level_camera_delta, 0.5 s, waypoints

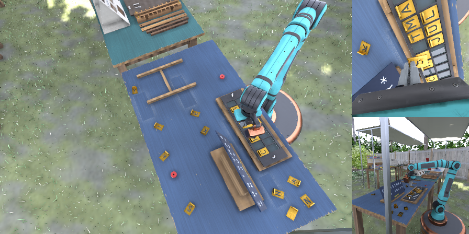R 232 953 476, 0 100 0, 98 0 20, 3. Base. Camera 1918, -9 87 49, 99 10 0

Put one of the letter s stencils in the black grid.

R515561521500480500497 B500500500
